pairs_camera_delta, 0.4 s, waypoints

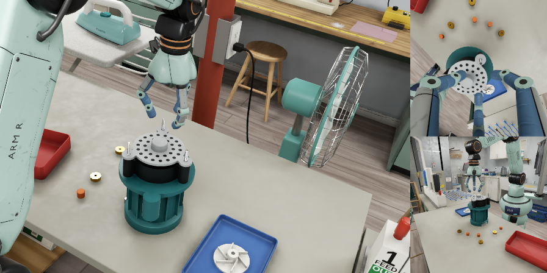R -77 -48 871, -13 80 58, 99 10 7, 52, tips 0 -34 146, 29 17 146, -30 17 147. Base. Camera 733, 13 -81 -58

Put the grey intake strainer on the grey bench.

position x=-12 y=+22 z=-33 rotation rx=-3.9 ry=+23.9 rz=+17.5 grip=+1 thumb thumb_x=+0 thumb_y=+0 thumb_z=+0 index index_x=+0 index_y=+1 index_z=+0 middle middle_x=+0 middle_y=+0 middle_z=+0 | base forward=+0 left=+0 turn_left=+0.0
